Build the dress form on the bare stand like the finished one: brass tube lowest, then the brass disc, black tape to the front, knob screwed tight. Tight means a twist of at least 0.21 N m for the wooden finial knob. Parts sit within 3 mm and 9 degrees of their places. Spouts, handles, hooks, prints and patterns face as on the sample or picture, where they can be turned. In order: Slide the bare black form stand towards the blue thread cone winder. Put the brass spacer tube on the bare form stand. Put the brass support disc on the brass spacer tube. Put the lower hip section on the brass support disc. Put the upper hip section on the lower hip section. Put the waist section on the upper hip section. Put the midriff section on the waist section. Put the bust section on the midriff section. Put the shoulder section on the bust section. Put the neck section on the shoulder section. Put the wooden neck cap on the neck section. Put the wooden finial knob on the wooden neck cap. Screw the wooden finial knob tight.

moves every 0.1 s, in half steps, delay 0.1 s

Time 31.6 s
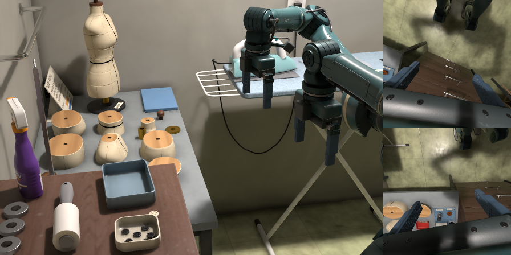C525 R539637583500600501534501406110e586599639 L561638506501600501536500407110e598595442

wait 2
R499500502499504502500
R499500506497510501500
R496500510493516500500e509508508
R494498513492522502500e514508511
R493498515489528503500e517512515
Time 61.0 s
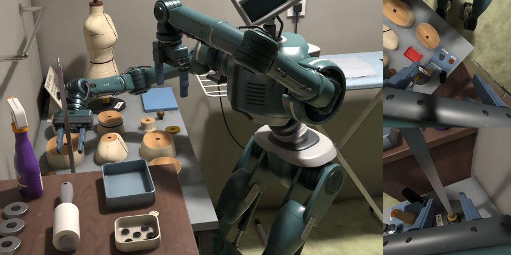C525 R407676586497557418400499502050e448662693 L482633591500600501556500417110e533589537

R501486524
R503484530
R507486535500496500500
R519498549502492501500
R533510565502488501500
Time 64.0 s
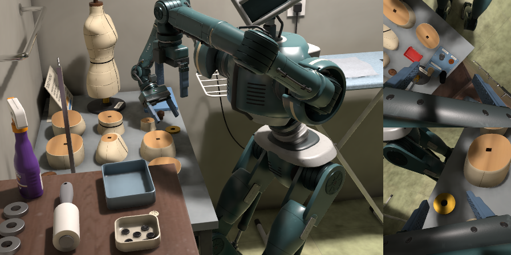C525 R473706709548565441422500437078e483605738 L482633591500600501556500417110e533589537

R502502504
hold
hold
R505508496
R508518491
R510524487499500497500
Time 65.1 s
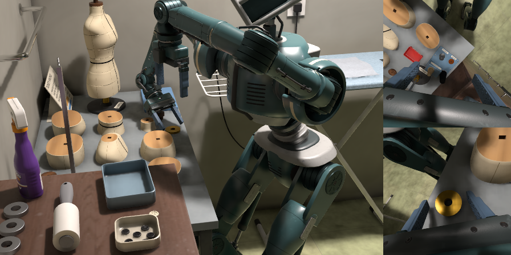C525 R477714708549564441423501437078e481610739 L482633591500600501556500417110e533589537

R502508497
hold
R500502500500500500460
R500502500500500500460
R500502500500500500460
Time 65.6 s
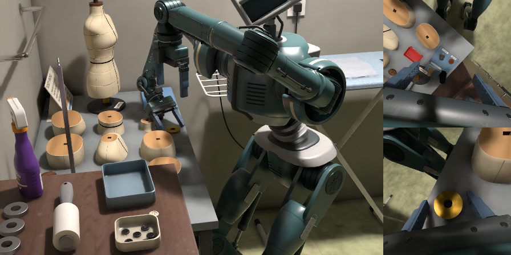C525 R478716707549564441423501437078e480612739 L482633591500600501556500417110e533589537

R502500501500500500460
R502500501502500501460
R500502500502500501490
R500500500500500500490
R500500500501500498490
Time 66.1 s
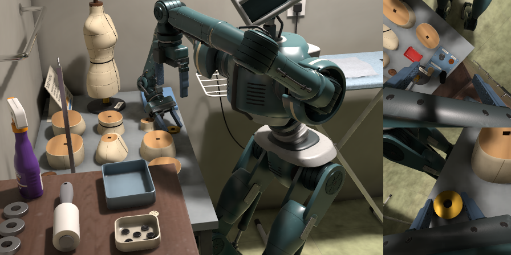C525 R478716707548565441422500437057e480611739 L482633591500600501556500417110e533589537

hold
R500502500500500500500
hold
hold
hold
R500486500
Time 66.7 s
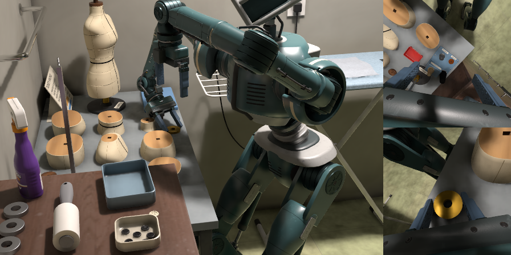C525 R478716707548565441423500437056e480612739 L482633591500600501556500417110e533589537

R500472500
R498466496500498500500
R493466489500496500500
R478460470500490500500
R467454451498484499500
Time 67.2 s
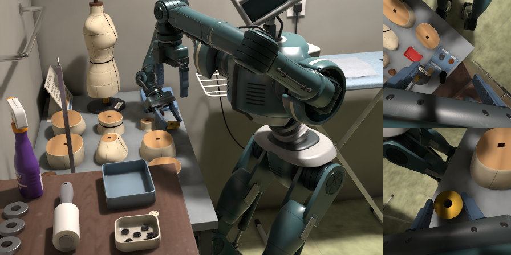C525 R477710706549565442424501436056e482606738 L482633591500600501556500417110e533589537

R458452439498480499500
R453450431500478500500
R451448427500478500500
R452448426498480499500
R452448426498484499500
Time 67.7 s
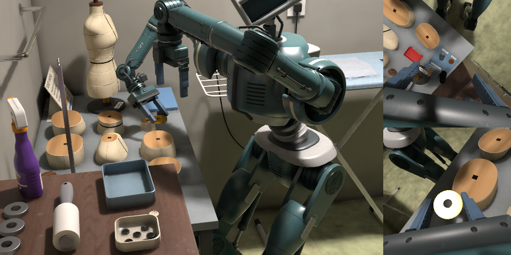C525 R465697689560565453437501422056e480607737 L482633591500600501556500417110e533589537

R453444424500490500500
R457442422
R459440421497502501500
R461438422497510501500
R464436421500516500500
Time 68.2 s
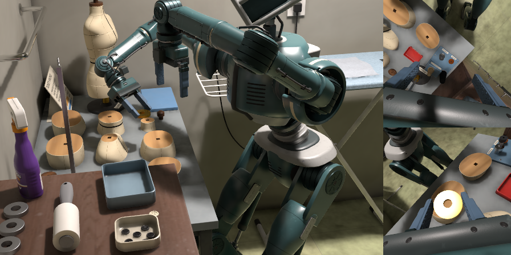C525 R452681668563565458444501417056e473622737 L482633591500600501556500417110e533589537

R468434419500522500500
R469434417498528499500
R470432418498532499500
R471430421500534500500
R470430423500534500500
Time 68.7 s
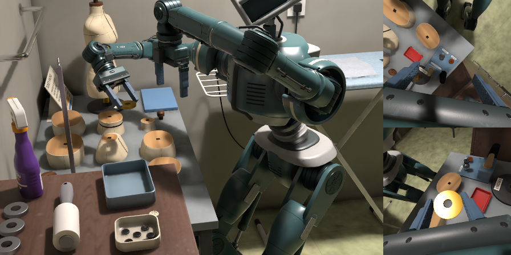C525 R443663645552565445427501432056e464646729 L482633591500600501556500417110e533589537

R467430423498534499500
R464428424498532499500
R463428426500530500500
R461426429500528500500
R460426431497526501500
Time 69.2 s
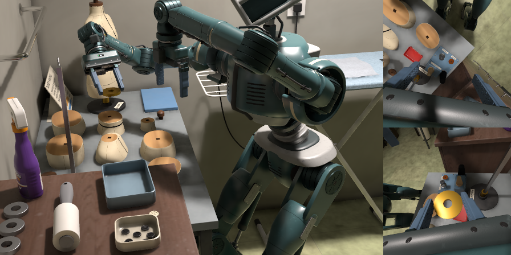C525 R434643624533565432409501458056e452650712 L482633591500600501556500417110e533589537

R459428433497526501500
R459428433500526500500
R458426434500524500500
R455426435500522500500
R454428437499522502500
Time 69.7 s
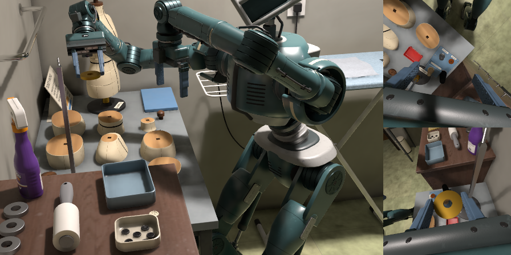C525 R422623605515565426402501480056e442640691 L482633591500600501556500417110e533589537

R454430437497522501500
R455432439498520499500
R458436446500518500500
R469452460499514502500
R476472474499510502500
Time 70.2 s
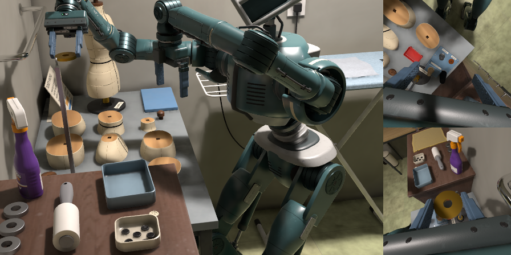C525 R411603588502565424400501499056e440623671 L482633591500600501556500417110e533589537

R488488488
hold
hold
hold
hold
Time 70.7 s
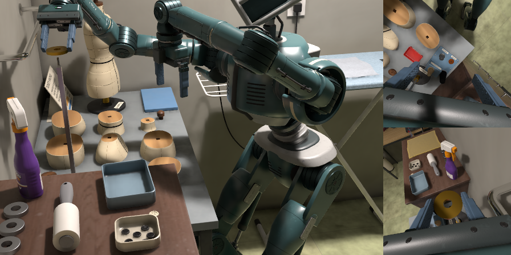C525 R408600585498565424400500503056e441618667 L482633591500600501556500417110e533589537

hold
R499508502497500501500
R496518502
R496524502497500501500
R499526502
R500528500
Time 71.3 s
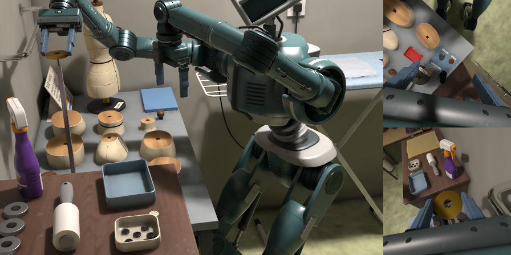C525 R407603585497564423400500503056e440622669 L482633591500600501556500417110e533589537

R500530500
R500530500
R500532500
R500546500
R499564502
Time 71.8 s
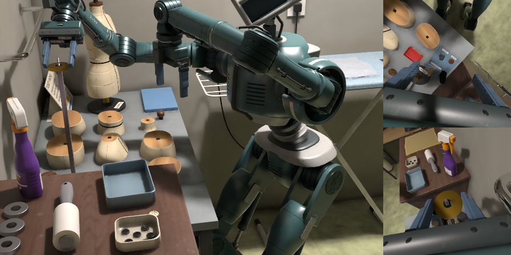C525 R407612585497564423400500503056e440628672 L482633591500600501556500417110e533589537

R500576500
R500580500
R502582501
R502584501
R500584500
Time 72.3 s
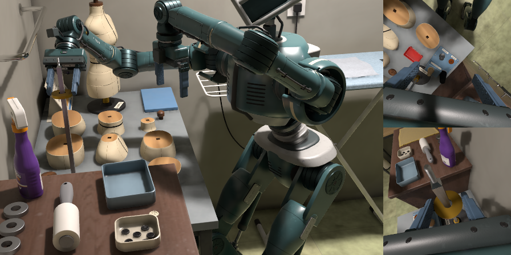C525 R407633585497564423400499503056e440642679 L482633591500600501556500417110e533589537

R500584500
R500584500
R499584502
R500582500
R500582500e515542509
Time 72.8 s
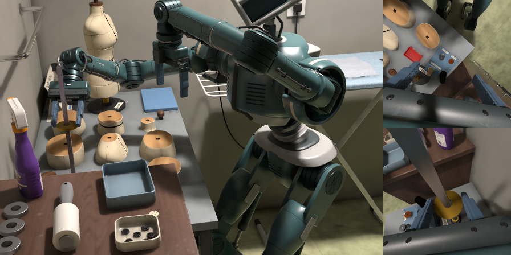C525 R407657585497564423400499503056e443654686 L482633591500600501556500417110e533589537

R500584500
R500584500
R500582500
R500582500
R500582500
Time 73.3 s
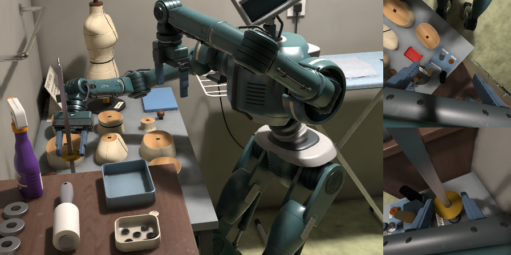C525 R407680585498564423400499503056e448664688 L482633591500600501556500417110e533589537

R502576501
R502558501
R500538500
R499524502
R500518500500500500517
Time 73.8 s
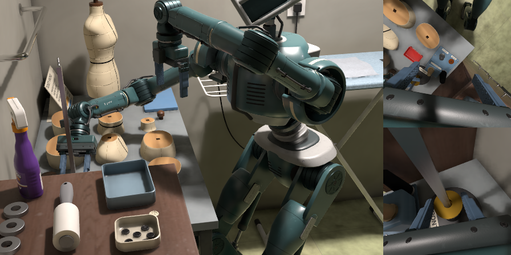C525 R407698585498564423400499502056e451671689 L482633591500600501556500417110e533589537

R500510500
hold
hold
hold
hold
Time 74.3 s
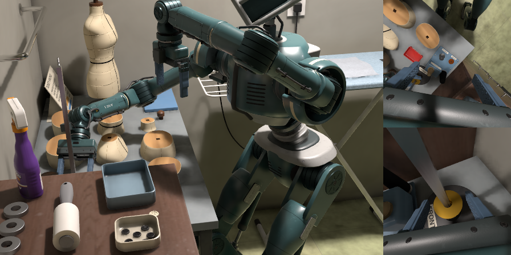C525 R407701585498564423400499502073e452672689 L482633591500600501556500417110e533589537

R501490510 L495504497500496500500
R501480522 L487512494501490498500
R501476529 L475524487502482497500
R498476529503498499536 L465532481502476497500
R493480515509492501500 L459538479504472498500
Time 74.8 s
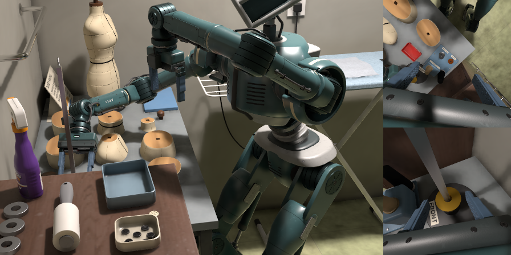C525 R408697590498564423400499502074e452670692 L478637589502600501565500424110e531591537

R489488498512488500500 L457542478504468498500
R490496489510488499500 L456544476505468496500
R493500489507490500500 L457542478507468497500
L458540481507468497500
R498500499500498500500 L456540480508468495500
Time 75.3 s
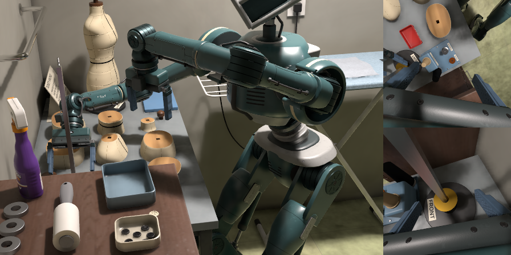C525 R405694589505570429400500493109e449666687 L466648583505600507584500446110e526598537

L456542480508468495500
L457542478508470498500
L460538480508472498500
L464534482508474498500
L472526488506480499500
